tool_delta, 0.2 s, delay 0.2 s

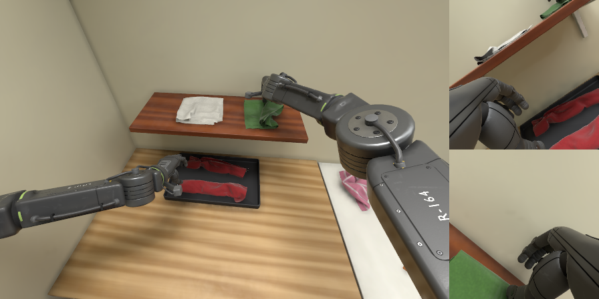R 151 368 668, 5 88 47, 9 -47 88, 32, tips 12 17 104, 18 62 105, 3 62 105, -11 62 103, -23 64 92. L -139 498 393, 21 93 31, -10 34 -94, 46, tips 13 -10 104, 18 -69 105, 3 -69 105, -11 -69 102, -23 -71 92. Base. Head 6 45. Camera 1608, 0 70 71, 100 0 0

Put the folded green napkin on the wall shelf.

R511489491505500500499t500501500i500499500m500500500r500499500l500499500 L500500500500500500501t500500500i500500500m500500500r500500500 B500500500 E500501
